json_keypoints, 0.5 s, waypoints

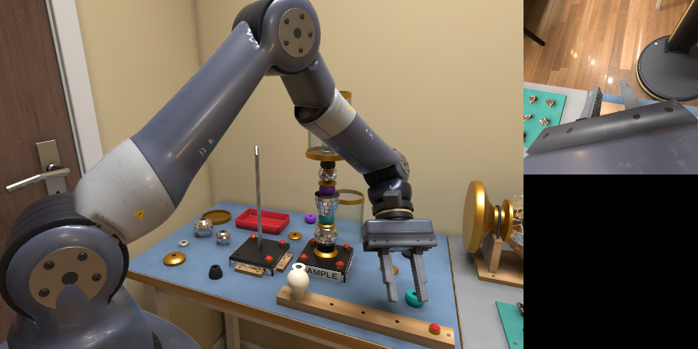R 381 -338 108, -60 -28 -75, -42 91 -1, 36. Base. Camera -122 -348 458, 84 45 -29, 46 -89 -4
{"arm": {"points": [453.5, -303.7, 197.5, 392.6, -362.8, 108.2, 369.5, -312.4, 107.9]}, "base": [0.0, 0.0, 0.000]}

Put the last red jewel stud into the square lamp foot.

{"arm": {"points": [521.2, -365.0, 171.7, 443.3, -408.7, 86.9, 433.1, -354.1, 86.2]}, "base": [-0.2, 0.1, 0.000]}
